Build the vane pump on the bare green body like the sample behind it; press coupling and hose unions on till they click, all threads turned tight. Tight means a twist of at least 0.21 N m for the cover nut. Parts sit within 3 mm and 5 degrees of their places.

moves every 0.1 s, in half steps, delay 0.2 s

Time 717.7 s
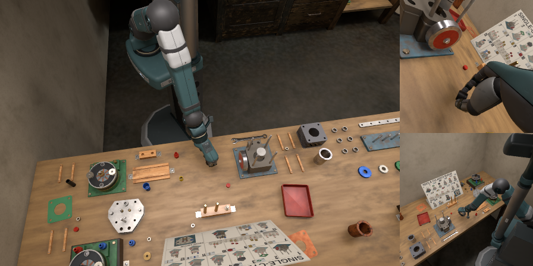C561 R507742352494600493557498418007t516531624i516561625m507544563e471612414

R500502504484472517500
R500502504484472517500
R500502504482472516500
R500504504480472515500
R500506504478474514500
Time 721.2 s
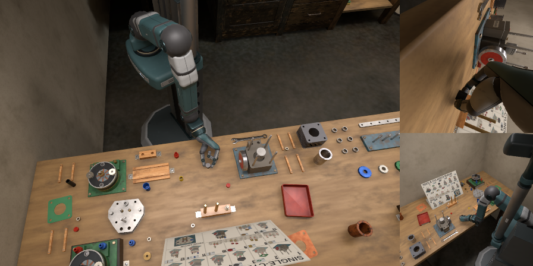C561 R507749352485557419598499481011t516528624i516563625m507545563e480629408

Rt499494500i499507500m500498508
Rm499499507
Rm499500505
hold
hold
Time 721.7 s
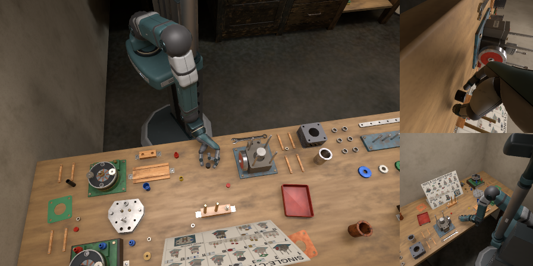C561 R507749352485557419598499481024t515520624i515573625m506543572e480629408

hold
R500496500511504496500
R500492500520510494500
R500490500527514492500
R501490498532516492500
R502490496533518490500
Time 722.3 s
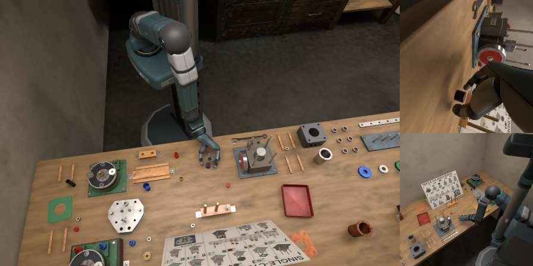C561 R507748352483565426597498476024t515520624i515574625m506543574e479624409

R500492496531520490500
R500494496528522486500
R501494494526524485500
R501496494526526485500
R500498496525526487500
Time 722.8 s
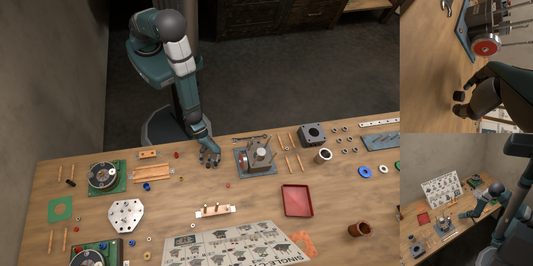C561 R507747352480584450591497458024t515520624i515574625m506543574e475618412

R498496495522526486500
R498496495521528483500
R498498495519530482500
R498498495519530482500
R497500497516530483500t500504500i500495499
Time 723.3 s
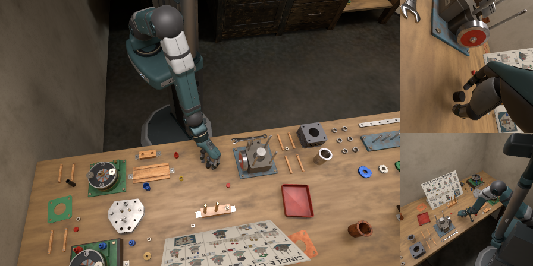C561 R507747352483595474577497436024t515520624i515574625m506543574e474616412

R497502497514528482500t500503500i500498500
R495506496513530481500t500504500i500496500
R495506498511530481500t500499500i500501500
R496506498509524484500t500504499i501495499
R496504498506518487500t500499500i500501500
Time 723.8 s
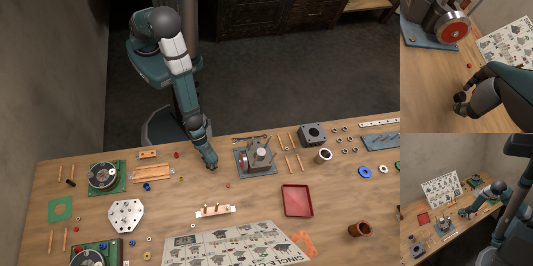C561 R507748351495600492556496417019t516523624i515571625m506543574e472617411

R496502498503510493500
hold
R500500500
hold
hold
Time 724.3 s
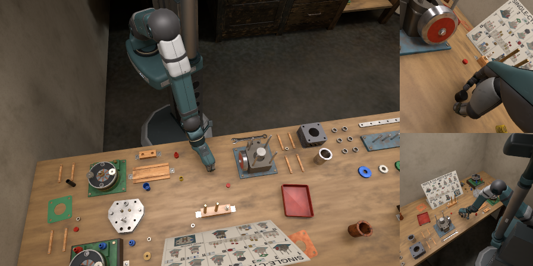C561 R506749351502600496546495411020t515523624i515572625m506544574e472617410

hold
Rt500504500i500496500
R501500498
Ri500496500
Rt500503500i500496500
Rt500503500i500496500
Ri500495500
Rt500503500i500495500
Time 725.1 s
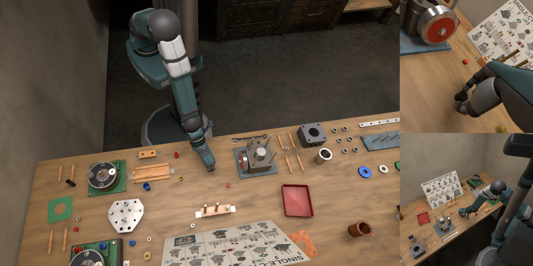C561 R506749351502600496546495411014t516527624i516567625m506544574e472618410

Rt500503500i500495500
Rt499501500i500495500
Rt500503499i500496498
Rt500508498i501492497m500500497
Rt501513496i502489495
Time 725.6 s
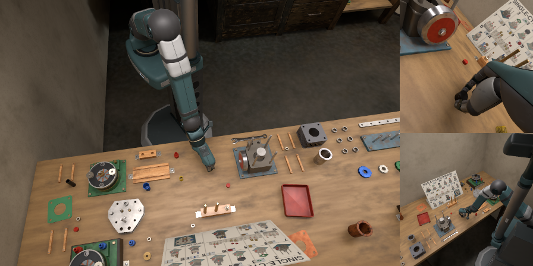C561 R506749351502600496546495411009t515529624i516562626m506544574e472618410

R496496500i502489497m500500497
R479482497500504500500t501513497m500500497
R457466494500508500500t501512497m500500497
R427462492500514500500m500500497
R405468488500520500500i502488496m500500497
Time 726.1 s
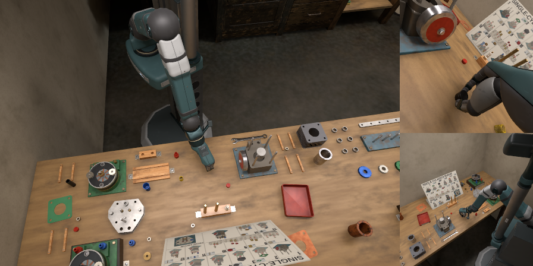C561 R504746350502600496544495410007t516531624i516561625m506544570e469614411

R396474487500522500500
R393474485500522500500i501488496m500500497
R390474486500522500500
R390474486500524500500m500500497
R390476486500524500500
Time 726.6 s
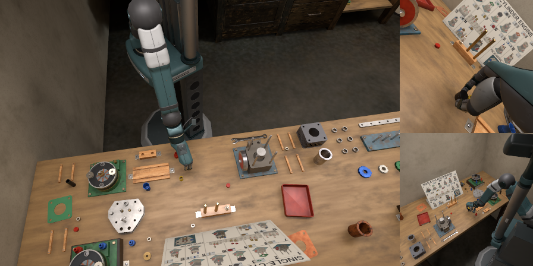C561 R479738347502600495527495404007t516531624i516561625m506544566e455607413

R391476485499522502500
R388474486501522503500
R388474486502524501500
R390474486500524500500
R390474486500522500500
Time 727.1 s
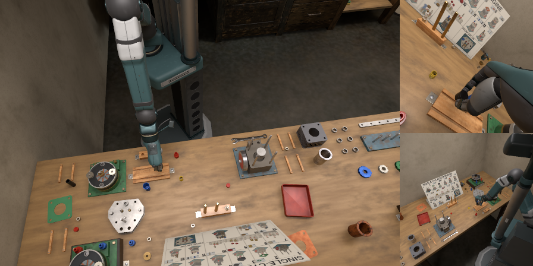C561 R450732344500600495505495400007t516531624i515561625m506544563e441602415

R390474486499522502500
R389474488499522502500
R389474488500522500500
R389474488500522500500
R390474486500520500500
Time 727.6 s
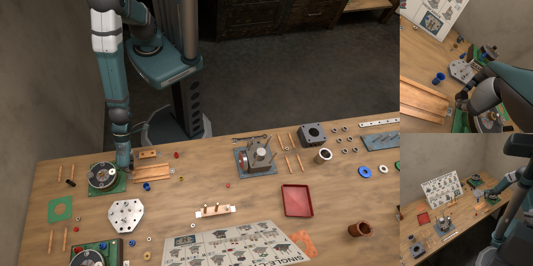C561 R422725340499600495484495401007t516531624i515561625m506544563e430599419

R396476489500518500500
R418492492499514502500
R449508497499508502500
R474510499500504500500
R491504500500502500500
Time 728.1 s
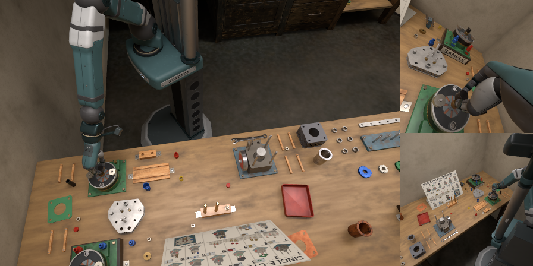C561 R399720337499600495469495405007t516531624i515561625m506544563e422600420

hold
hold
hold
R501512498499498502500
R503522497
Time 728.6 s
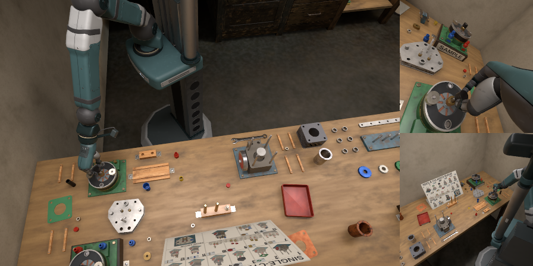C561 R396722337499600495467495406007t516531624i515561625m506544563e420601419

R503526497
R503520499500498500500
hold
R500510500
hold
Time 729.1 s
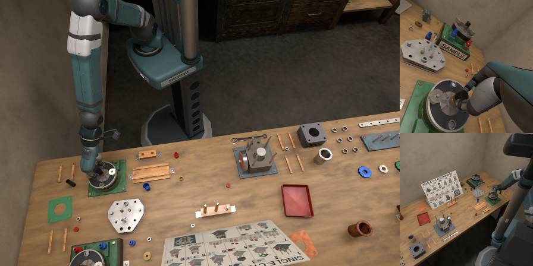C561 R397726336498600495469494405007t516531624i515561625m506544563e420604417

hold
R500504500
R500502500t500508498i501491497m500501500
R500502500t500503499i500497499
Rt500499500i500501500m500499500
Rt500497500i500503500m500499500
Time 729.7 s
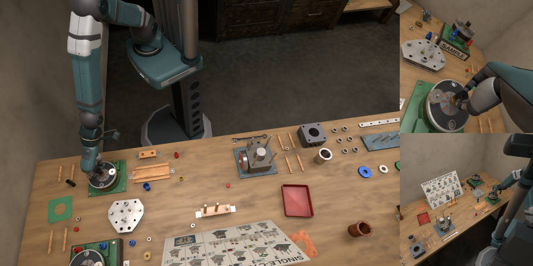C561 R397726336498600495469495405008t516530624i515561625m506545563e420604417

Rt500495500i500505500
R500500500500500500500t500492500i500509500m500501504
Rt500496500i500507500m500500504
Rm500500506
R500498500m500500506
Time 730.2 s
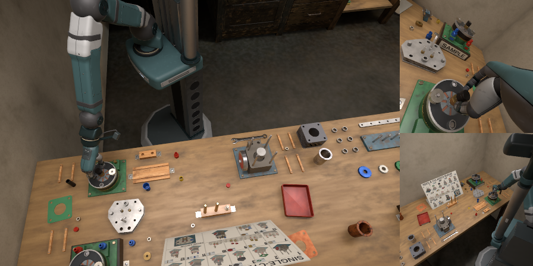C561 R397726336498600495469495405019t515523624i515570625m506544566e420604417

R500486500m500500506
R499470502m500500502
R499464502m500500502
R500468500m500500502
R500480500
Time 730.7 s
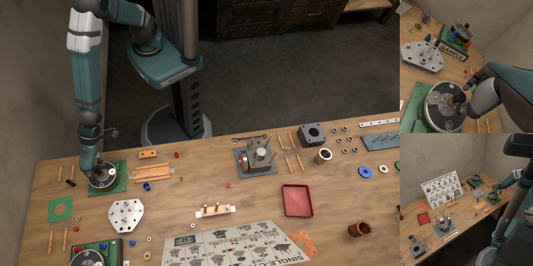C561 R397722336498600495469494405019t515523624i516571625m506544572e421602418

hold
hold
hold
R499502493508500497500
R496504485513500495500
R495504482516500494500
